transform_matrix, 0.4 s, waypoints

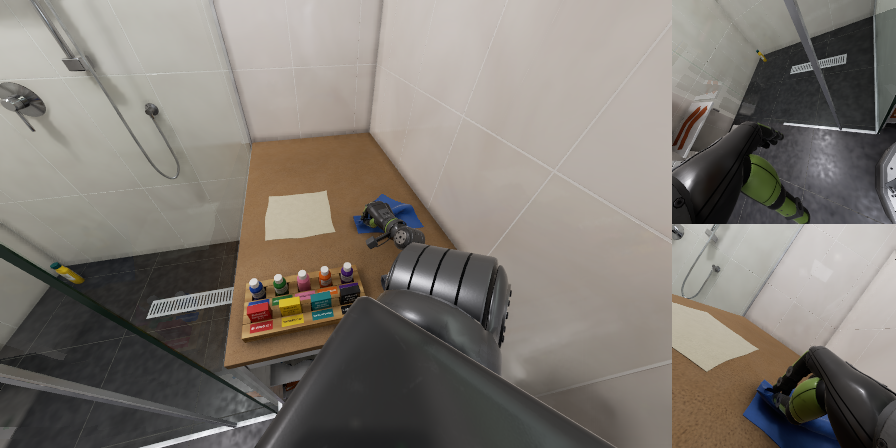R 318 -606 859, 55 -28 -79, 65 -45 61, 0, tips 15 36 123, 22 48 125, 5 51 125, -13 47 122, -27 48 109. L 280 320 724, -17 0 -99, -99 0 17, 96, tips 15 12 123, 21 -106 124, 4 -106 125, -13 -107 122, -28 -104 102. Base. Head -55 45. Camera 66 -67 1416, 41 -58 -71, -82 -57 0
right matrix: 0.529 0.646 0.550 0.318 0.846 -0.453 -0.281 -0.606 0.068 0.614 -0.786 0.859; gripper: 0.000; thumb: 0.015 0.036 0.123; index: 0.022 0.048 0.125; middle: 0.005 0.051 0.125; ring: -0.013 0.047 0.122; little: -0.027 0.048 0.109
left matrix: -0.001 -0.985 -0.171 0.280 -1.000 0.000 0.005 0.320 -0.005 0.171 -0.985 0.724; gripper: 0.096; thumb: 0.015 0.012 0.123; index: 0.021 -0.106 0.124; middle: 0.004 -0.106 0.125; ring: -0.013 -0.107 0.122; little: -0.028 -0.104 0.102
base: 0.000 0.000 0.000
head: -0.959 0.786

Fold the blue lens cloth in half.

right matrix: 0.521 0.630 0.576 0.313 0.850 -0.442 -0.285 -0.602 0.075 0.638 -0.766 0.853; thumb: 0.019 0.066 0.109; index: 0.018 0.029 0.115; middle: 0.005 0.044 0.121; ring: -0.013 0.046 0.122
